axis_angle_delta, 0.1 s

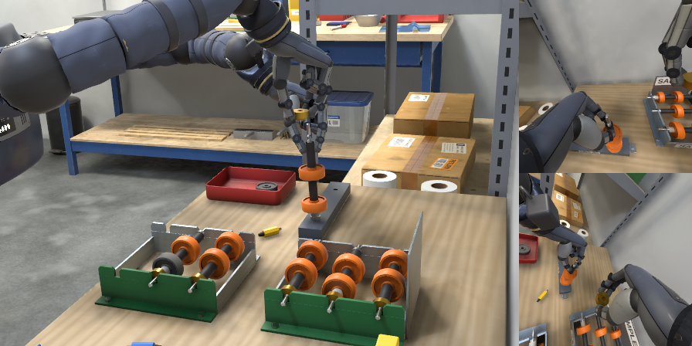R 670 -49 266, 0 0 -100, 75 66 0, 20, tips 15 27 124, 24 61 126, 6 62 125, -10 43 56, -22 42 51. L 673 74 168, 16 -45 -88, -97 -23 -6, 4, tips 15 -31 124, 16 -56 126, 7 -45 62, -10 -43 56, -22 -42 51. Base. Camera 805 -1070 523, -19 92 -33, 98 18 -4

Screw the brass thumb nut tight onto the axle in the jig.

right position: 0.0 0.0 0.0; gripper: 0.5; thumb: 0.1 1.3 -0.4; index: -0.2 -0.8 -0.3; middle: 0.0 -0.5 -0.2; ring: 0.0 0.0 0.0; little: 0.1 -0.1 0.1
left position: 0.0 0.0 -0.1; gripper: 0.0; thumb: 0.0 -0.3 -0.1; index: 0.0 0.3 -0.1; middle: 0.0 0.0 0.1; ring: 0.0 0.0 0.0; little: 0.0 0.0 0.0
base: 0.0 0.0 0.0
